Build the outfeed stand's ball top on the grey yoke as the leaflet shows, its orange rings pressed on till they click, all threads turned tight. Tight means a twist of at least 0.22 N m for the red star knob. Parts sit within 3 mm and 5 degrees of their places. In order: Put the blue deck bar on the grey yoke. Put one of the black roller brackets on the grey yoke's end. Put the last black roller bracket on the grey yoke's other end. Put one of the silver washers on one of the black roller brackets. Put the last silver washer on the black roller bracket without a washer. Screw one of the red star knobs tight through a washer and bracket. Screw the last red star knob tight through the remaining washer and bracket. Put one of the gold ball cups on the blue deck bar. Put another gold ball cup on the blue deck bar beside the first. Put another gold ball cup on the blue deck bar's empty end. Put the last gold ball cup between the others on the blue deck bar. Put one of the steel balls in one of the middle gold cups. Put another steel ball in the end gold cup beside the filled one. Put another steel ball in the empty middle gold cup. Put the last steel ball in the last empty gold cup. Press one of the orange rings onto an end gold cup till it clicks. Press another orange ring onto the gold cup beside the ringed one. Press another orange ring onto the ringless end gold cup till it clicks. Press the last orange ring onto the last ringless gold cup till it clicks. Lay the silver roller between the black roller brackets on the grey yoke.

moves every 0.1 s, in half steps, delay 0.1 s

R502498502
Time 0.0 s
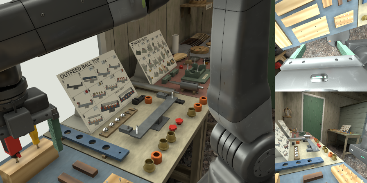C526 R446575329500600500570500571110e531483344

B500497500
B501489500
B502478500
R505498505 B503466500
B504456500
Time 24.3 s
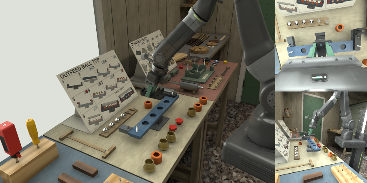C526 R505623485471594519554500584029e563493438

R445506418500498502500
R447508420500498502500
R448512422
R451520427
R458530436500498500500
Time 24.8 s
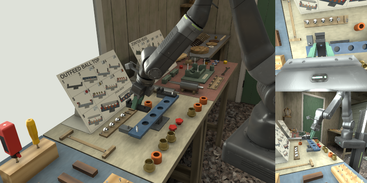C526 R490625462471594518553500585029e554495427

R472534456
R485534474
R496520491
hold
R504498501
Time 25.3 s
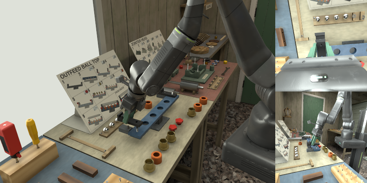C526 R482633452471594518552499585029e545501422

hold
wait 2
R504498501
R504498503
hold
hold
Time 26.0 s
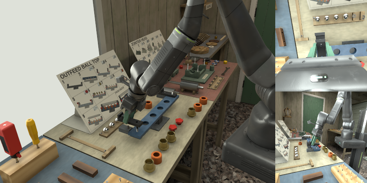C526 R483633452471594518552500585029e545501423

hold
R504502501
R504506501
R502512500
R502516500
R502522500
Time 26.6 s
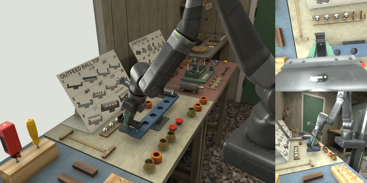C526 R483636452471594518552500585029e544502423

R502526500
R502518500
R502506498498500502500
R504498499
hold
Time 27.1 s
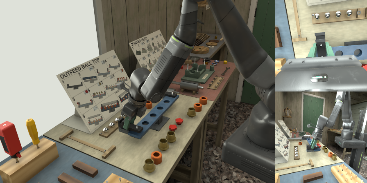C526 R483641452471594517552501585029e540505424

R504498501
R502504500
R502510500500500500512
R502508500
hold
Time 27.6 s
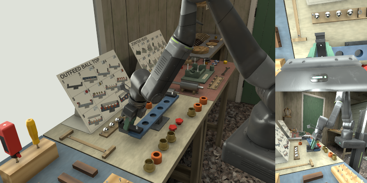C526 R483642452471594517552501585029e539506425

hold
R502496500
R502476500502500500500
R502454502
R502440509500500500500
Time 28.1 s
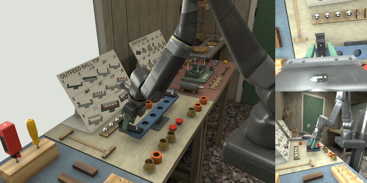C526 R483639452471594518552500585041e540505424

R502440519496500497487
R501460545494500491500
R498484571493500486500
R496506589491500484500
R495522595491500484500
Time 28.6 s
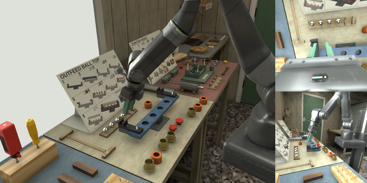C526 R482629464477597513552500585028e547500428

R497534595491500484500
R498538591491500486500
R499540587493500486500
R498542583493500486500
R497544577493500486500
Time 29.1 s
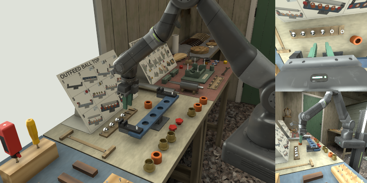C526 R481639489492600504552501586028e538512446

R499548567494500489500
R499546547497500493500
R501538527499500496500
R502520511
hold
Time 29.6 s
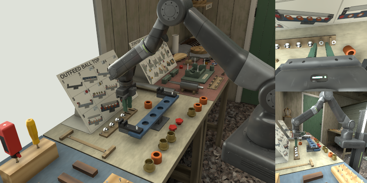C526 R480651503500600500552500586028e530527458

hold
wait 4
R500498498
hold
hold
hold
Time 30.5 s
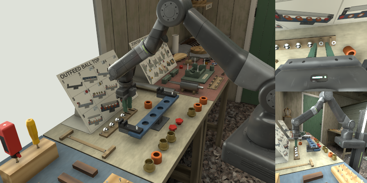C526 R480651503500600500552500586028e529528458

R502514500
R502526500500500500481
R500520500
hold
R502498498
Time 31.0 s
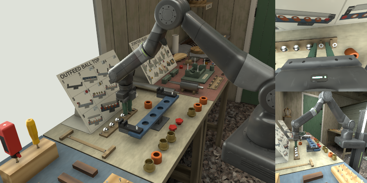C526 R479655503500600500552500586018e528530459

hold
hold
R502494498
R503474496
R504452489
R510438461
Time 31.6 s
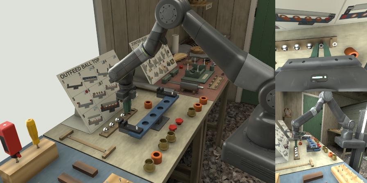C526 R479653503500600500552500586015e529529458

R518436432
R522444413
R523456405
R524468401
R522474398498500500500
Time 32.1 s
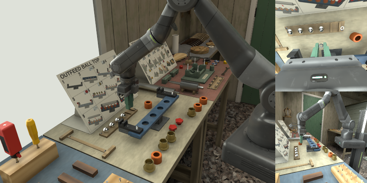C526 R484638484500600501552500586015e536513445

R524478399
R524482401
R524488403
R522494411
R518508432
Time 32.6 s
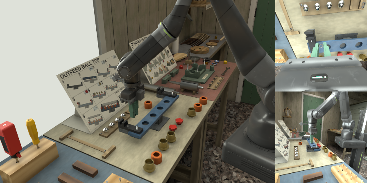C526 R490633457500600500552500585015e543503430

R511518457
R506514481
hold
hold
hold
